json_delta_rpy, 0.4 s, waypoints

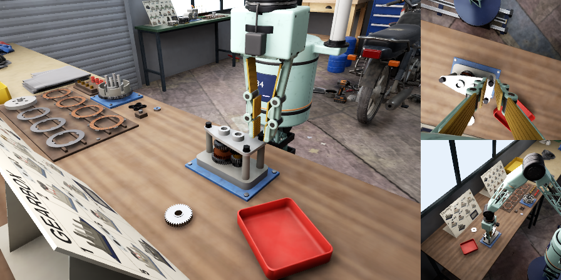R 614 329 953, 0 0 -100, -15 99 0, 23. Base. Camera 1080 636 1245, -61 -61 -50, -69 72 -3

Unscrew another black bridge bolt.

{"arm": {"position": {"x": 3.0, "y": 0.1, "z": 16.8}, "rotation": {"roll": 0.2, "pitch": -0.1, "yaw": -38.4}}}
